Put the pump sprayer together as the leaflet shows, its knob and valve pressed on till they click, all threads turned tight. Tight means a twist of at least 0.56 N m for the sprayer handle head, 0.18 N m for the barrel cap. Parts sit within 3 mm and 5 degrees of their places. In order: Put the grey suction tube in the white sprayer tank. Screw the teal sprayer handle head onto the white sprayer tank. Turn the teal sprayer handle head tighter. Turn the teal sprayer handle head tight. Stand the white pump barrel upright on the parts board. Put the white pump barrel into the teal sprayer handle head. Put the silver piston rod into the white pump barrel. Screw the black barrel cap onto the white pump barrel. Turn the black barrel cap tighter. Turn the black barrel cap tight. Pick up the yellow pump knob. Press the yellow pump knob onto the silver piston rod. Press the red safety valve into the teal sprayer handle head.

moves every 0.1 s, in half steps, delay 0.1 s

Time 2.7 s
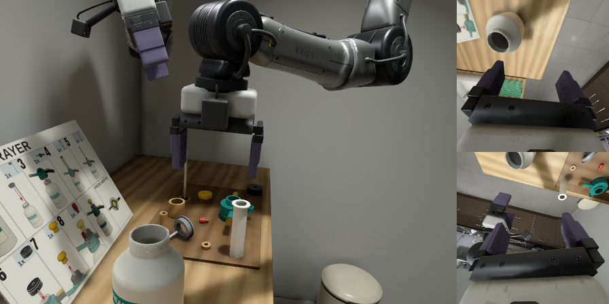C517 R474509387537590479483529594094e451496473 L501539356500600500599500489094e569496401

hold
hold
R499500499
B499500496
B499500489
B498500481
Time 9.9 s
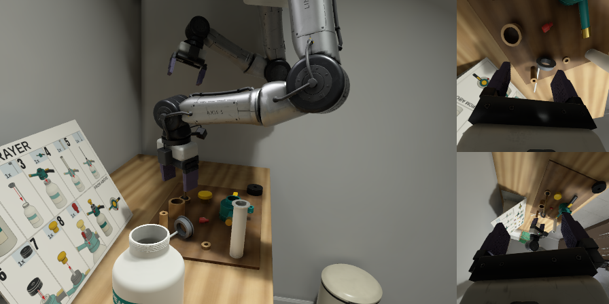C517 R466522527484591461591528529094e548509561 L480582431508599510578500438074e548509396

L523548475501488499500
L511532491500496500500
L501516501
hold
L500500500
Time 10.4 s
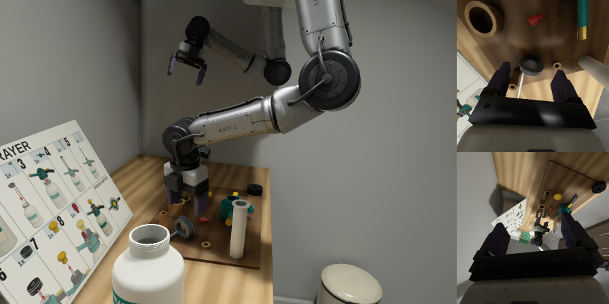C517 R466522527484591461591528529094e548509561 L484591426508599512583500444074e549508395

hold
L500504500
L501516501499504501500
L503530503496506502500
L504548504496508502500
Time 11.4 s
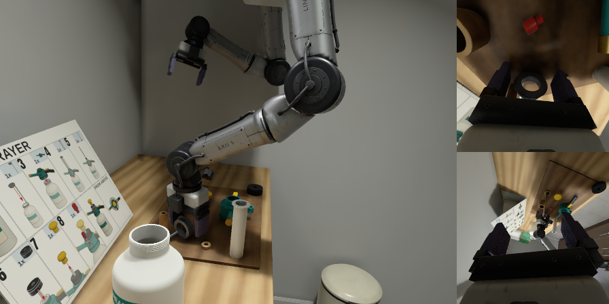C517 R466522527484591461591528529094e548509561 L485606428507599509580500440074e544511401

hold
L500500500500500500497
L500500500500500500496
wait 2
L500500500500500500497
hold
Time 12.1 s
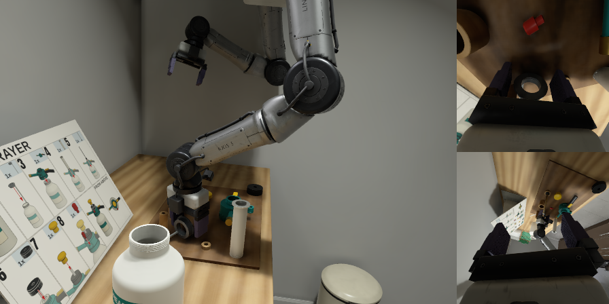C517 R466522527484591461591528529094e548509561 L485606428507599509580500440068e544511401

L500500500500500500497
hold
L500500500500500500497
hold
L500500500500500500497
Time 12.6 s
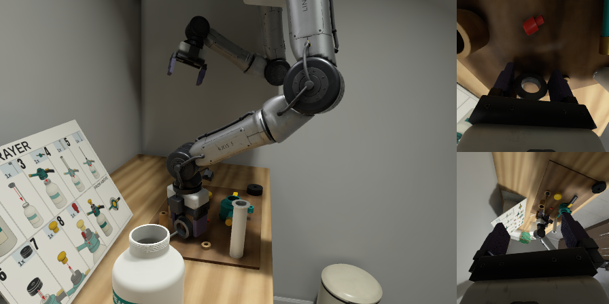C517 R466522527484591461591528529094e548509561 L485606428507599509580500440062e544511401

hold
L500500500500500500497
hold
hold
hold
L500490500
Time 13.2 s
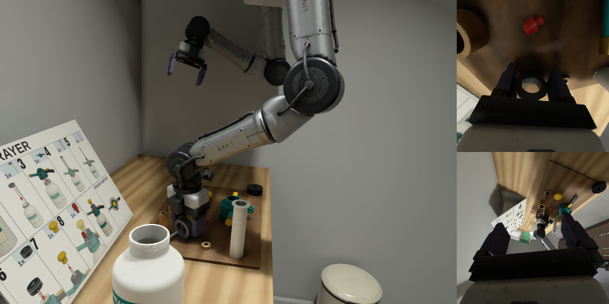C517 R466522527484591461591528529094e548509561 L485606428507599509580500440057e544511401

L500474500500500500497
L500452497500500500496
L500434497500500500508
L500424500e526486472
L500424503
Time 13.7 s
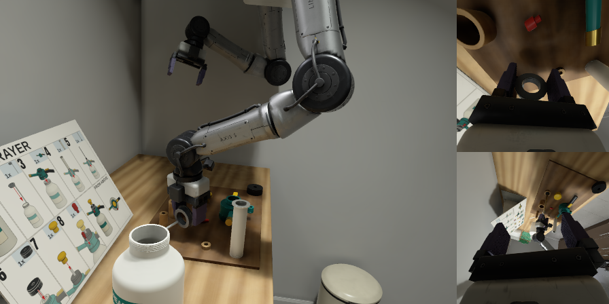C517 R466522527484591461591528529094e548509561 L485594428506599509580500440055e550508396

L500444500
L500466500
L500484500
hold
hold
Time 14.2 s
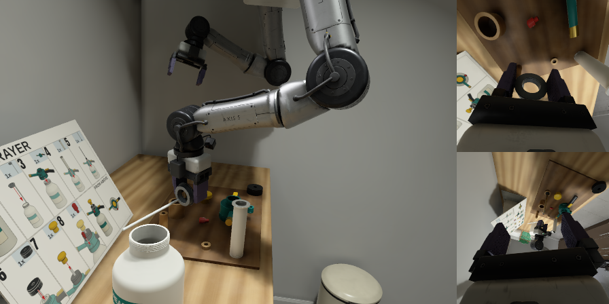C517 R466522527484591461591528529094e548509561 L485583428506599509580500440056e552507394

hold
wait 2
L500486500
L499470501
L493454499504494496500
L487442496510488493500
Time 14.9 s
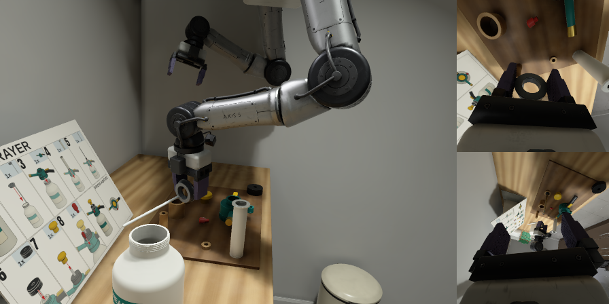C517 R466522527484591461591528529094e548509561 L485579428507599509580500440056e553506393

L477438492515480490500
L473440491519474488500
L469442492522472488500
L470442491524472487500
L476442488525472488500
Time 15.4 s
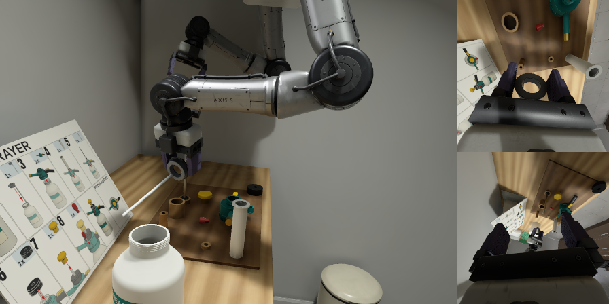C517 R466522527484591461591528529094e548509561 L479563426513595527591500458056e551507392

L478442482525472491500
L487444479525472494500
L491446478525470494500
L498448473527470495500
L502450469527472495500
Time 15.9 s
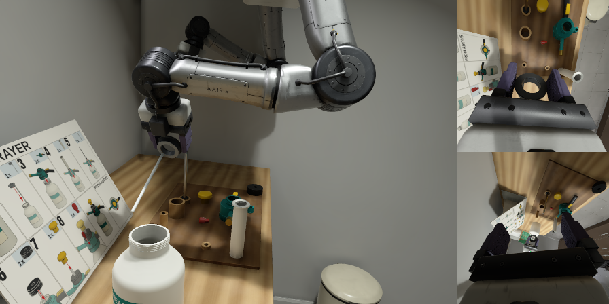C517 R466522527484591461591528529094e548509561 L475548421509585552599499484056e553506393

L509452464527472498500
L513452460525470499500
L517452458527472501500
L519454457527472501500
L517454456527472503500
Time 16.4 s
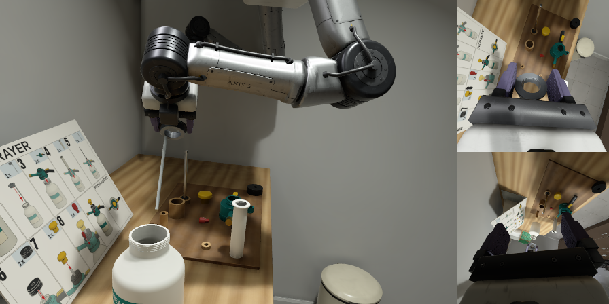C517 R466522527484591461591528529094e548509561 L478534410493569572599499510056e562503395

L517454456526470505500
L514458453527470506500
L513464449526472508500
L510470446524472509500
L504474443524470512500
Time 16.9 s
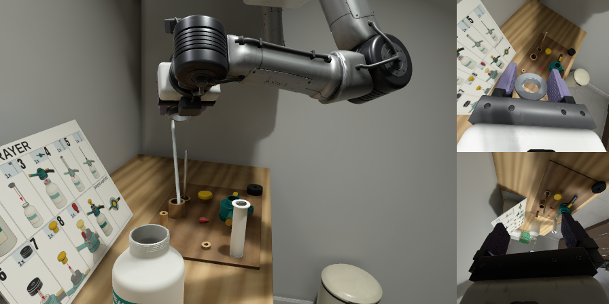C517 R466522527484591461591528529094e548509561 L482523397469549581593499536056e568501398

L498482441524470512500
L494488437524472512500
L492492432523472513500
L489496430520472516500
L489498430520470516500e472516507
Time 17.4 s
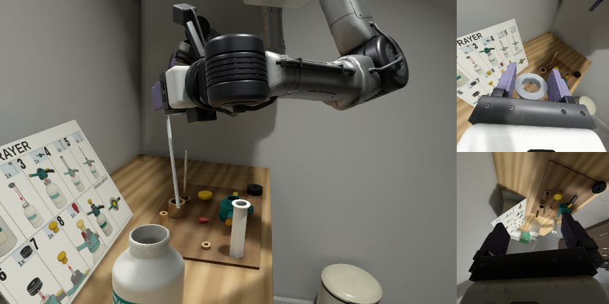C517 R466522527484591461591528529094e548509561 L481519380443526578580498559056e566503400

L489498430519470518500e469516507
L491498434517472516500e470514502
L493498441515476517500
L492498456510482512500
L495498473506488508500
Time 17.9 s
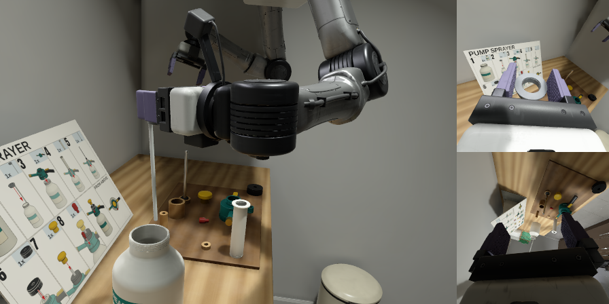C517 R466522527484591461591528529094e548509561 L478518362423503564564498577056e559506400

L498498487
L500500497
hold
hold
L499514499501500499500
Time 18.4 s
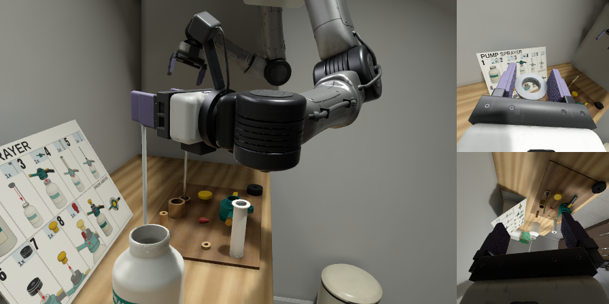C517 R466522527484591461591528529094e548509561 L478518360421500561561499579056e558506400

L500532497
L499558499501500499500
L500580500
L499592501
L500594500
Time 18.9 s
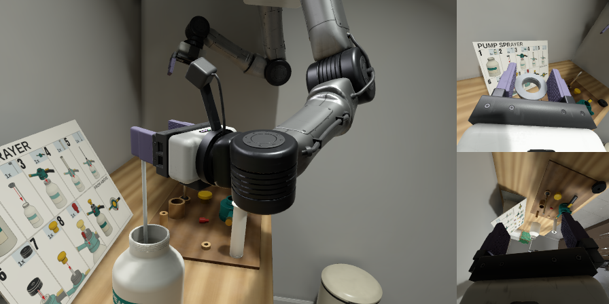C517 R466522527484591461591528529094e548509561 L478532360421500561561497579056e555507399

L500594500
L500588500
L500566500
L500544500
L500522500
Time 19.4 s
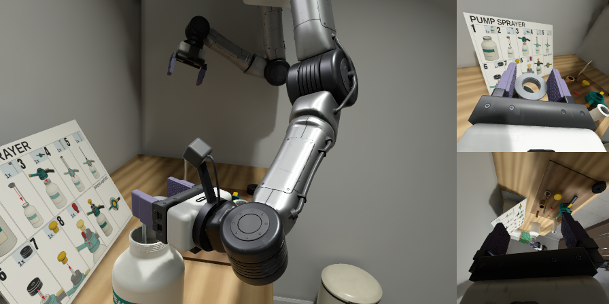C517 R466522527484591461591528529094e548509561 L478554360421500561561497579056e544509393

hold
hold
hold
L496508499
L489518498
L484524496
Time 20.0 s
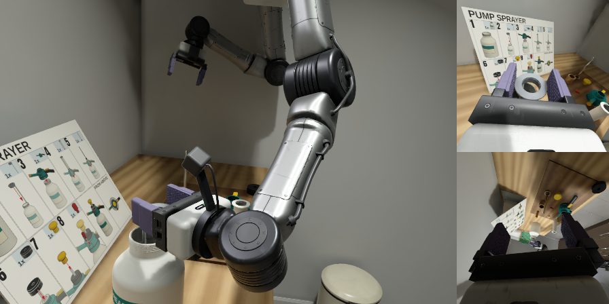C517 R466522527484591461591528529094e548509561 L477556360421501561561497579056e541509391

L486526498501500499500
L493524499
L497518500
L501510499
hold
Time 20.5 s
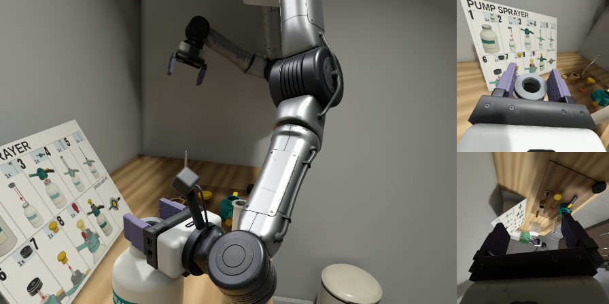C517 R466522527484591461591528529094e548509561 L475562359421500561561496579056e536508388

hold
hold
L499500501500500500510
L500500500500500500507
L500500500
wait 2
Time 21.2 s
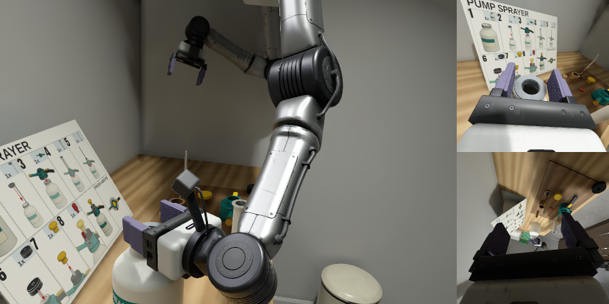C517 R466522527484591461591528529094e548509561 L475562359421501561561496579066e536508388

hold
L500498500500500500511
L500492500
L500492500
hold
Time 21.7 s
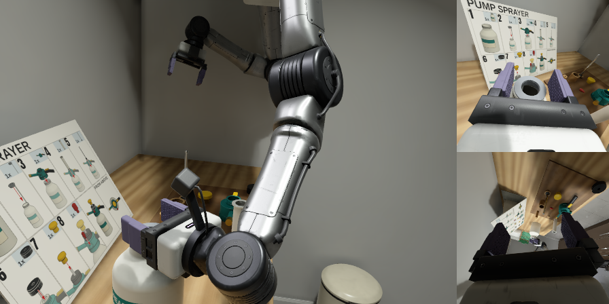C517 R466522527484591461591528529094e548509561 L475561359421501561561496579063e537509389

hold
hold
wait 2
L510498493
L522496482500500500497
L539492471
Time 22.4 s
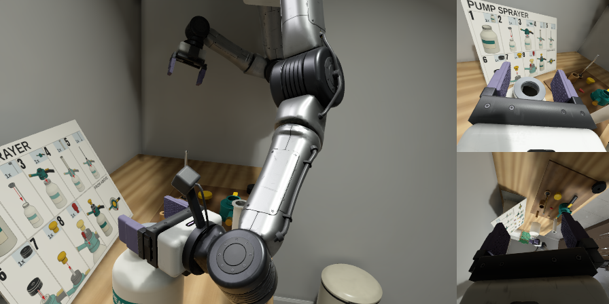C517 R466522527484591461591528529094e548509561 L476561358421501561561496579074e538508387

L547492465
L538492478499504499500
L514492500494508495497
L490494531490512488500
L475494556485516483497
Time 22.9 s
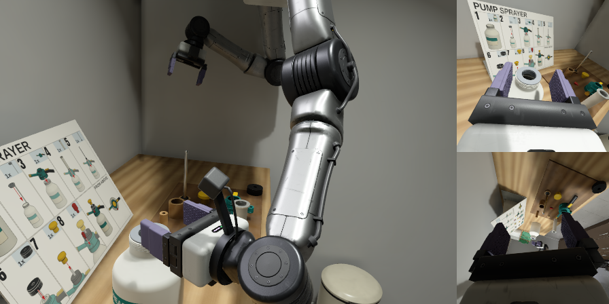C517 R466522527484591461591528529094e548509561 L484559354423505564564497577068e543506386

L467490570482520481500
L463488575481522479497
L466490577478522479500
L470492579477524481497
L480494577475524482500e521502528
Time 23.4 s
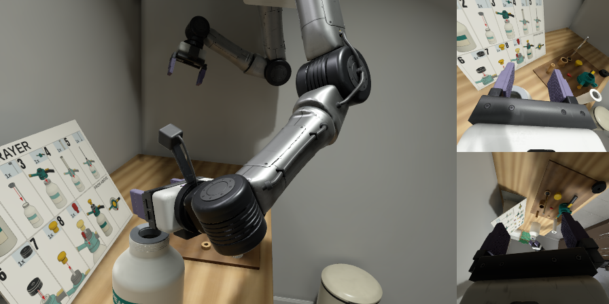C517 R466522527484591461591528529094e548509561 L475556373440530574577497564059e552508396

L490496575474522484500
L501500575475522485500
L509502575475524485500
L519504573474524487500
L526506574473522488500
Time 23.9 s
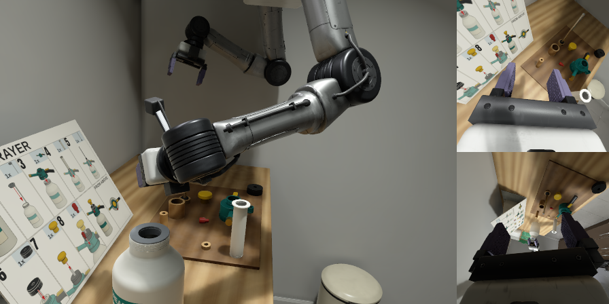C517 R466522527484591461591528529094e548509561 L474556394463556574589498546059e559507402

L536506575473522488500
L540508574473524488500
L545510572471524490500
L547510572471524492500
L550510572470524494500
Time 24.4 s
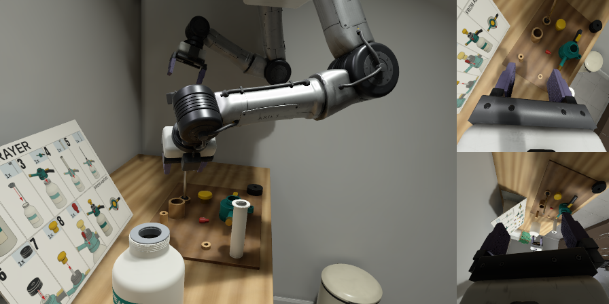C517 R466522527484591461591528529094e548509561 L485558413484577562596498527059e569503408

L549510571470522494500
L547508572470522497500e534482543
L546510571472524498500
L547514569472524498500
L544516567470522499500
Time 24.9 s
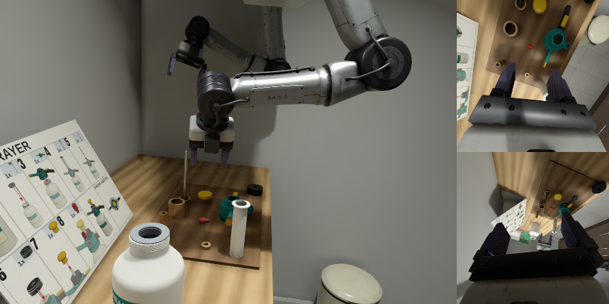C517 R466522527484591461591528529094e548509561 L498561433498592540600499506059e578498418

L543518565469522501500
L543526562469524501500
L541538555469524504500
L537548548470522505500
L529564539475520506500
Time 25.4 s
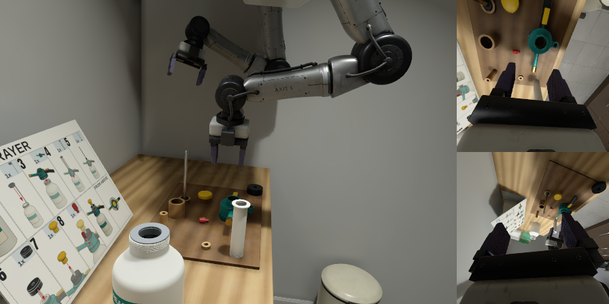C517 R466522527484591461591528529094e548509561 L509569449502599512599500485059e583494429

L521572528482516505500e488508516
L512560514489508503500e483512506
L504538504
L501518501
L500504500500500500500
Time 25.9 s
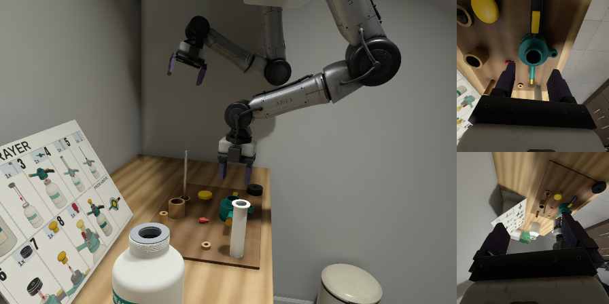C517 R466522527484591461591528529094e548509561 L513583454499600500597501476059e580496432

hold
hold
L500516500
L501534501
L501550501500500497500
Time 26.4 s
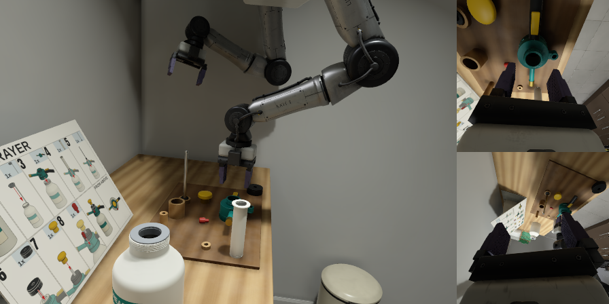C517 R466522527484591461591528529094e548509561 L513587454499600500597501476059e579497432

L501560501
L500554500
L500540500
L500520500
hold
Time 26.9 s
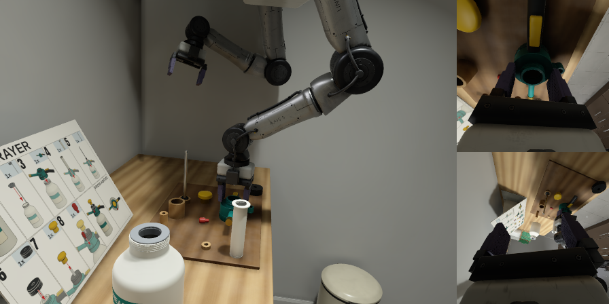C517 R466522527484591461591528529094e548509561 L513598454501600500597499476059e573501433

hold
L500500500500500500471
hold
L500500500
hold
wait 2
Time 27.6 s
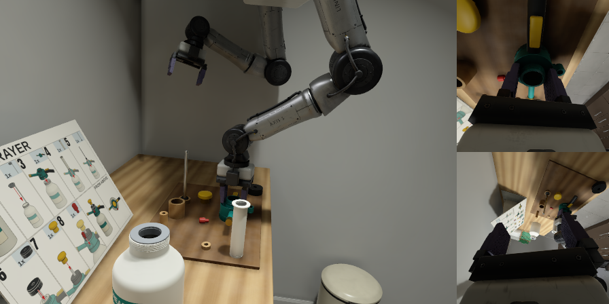C517 R466522527484591461591528529094e548509561 L513599454501600500597499476042e573501433

hold
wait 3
L500488500
L500472497e514492491
L494454483500496500500
L486444462500492500500
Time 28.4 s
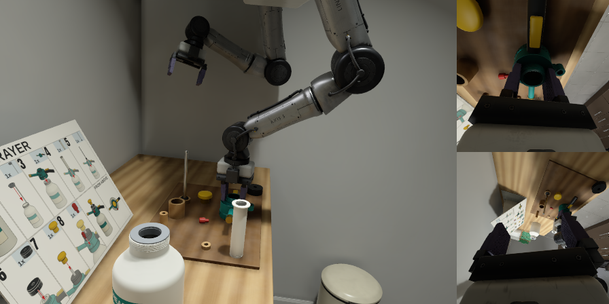C517 R466522527484591461591528529094e548509561 L513595454501600500597499476041e575499432

L477442437500488500500
L471446417500484500500
L466450410500480500500e504500460
L465450409500480500500e500504459
L465450409499480501500e496504461
